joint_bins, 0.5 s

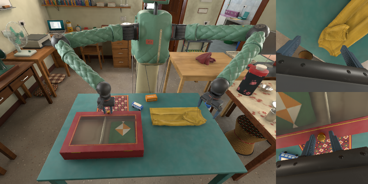R joints 90 64 -110 113 -98 71 -131, 681 -380 111, 0 1 -100, 0 -100 -1, 37. L joints 108 49 -125 106 96 -66 -9, 756 286 183, 0 0 -100, -88 -48 0, 110. Torso joints 728. Base. Camera 1324 -220 813, -77 6 -63, 5 100 3

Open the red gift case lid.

128 128 128 128 129 128 129 28 128 128 128 128 128 128 128 255 128 128 128 128
